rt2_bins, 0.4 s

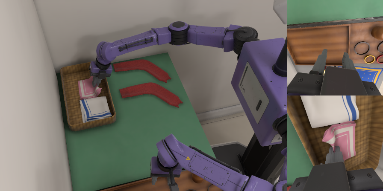R 719 -345 815, 35 3 -94, 93 7 35, 4. L 534 237 929, 9 0 -100, -98 19 -9, 44. Base. Camera 688 678 1976, -12 -61 -78, -98 19 1

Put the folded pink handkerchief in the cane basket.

0 128 128 128 128 128 128 255 128 128 128 128 128 128 137 128 128 128
